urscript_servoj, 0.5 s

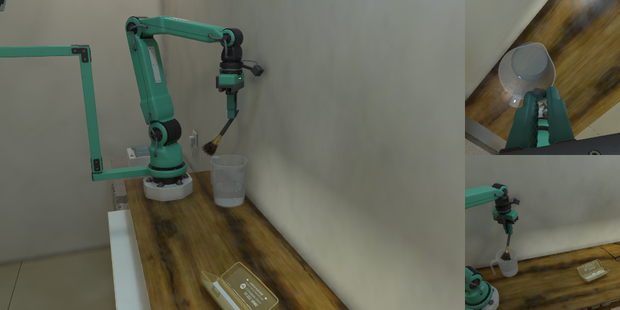R joints -42 -18 117 81 -14, 196 174 308, 1 1 -100, 82 -57 0, 11. Camera 1326 -202 565, -90 30 -31, 32 95 0
servoj([-0.7261, -0.3221, 2.0483, 1.4078, -0.2413])
rq_move(229)

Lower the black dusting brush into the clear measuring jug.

servoj([-0.9128, -0.5354, 2.1937, 1.1910, -0.2133])
rq_move(254)
